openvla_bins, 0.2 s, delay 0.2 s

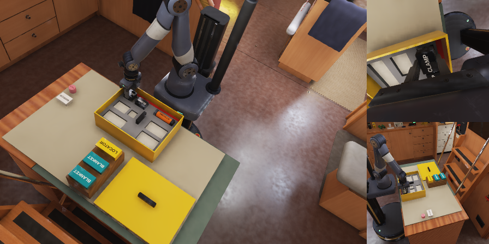R -273 -149 1362, -19 55 81, 52 -65 56, 41. Base. Camera 1191, 19 -55 -81

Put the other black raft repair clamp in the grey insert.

127 130 131 128 128 128 79 128 128 128
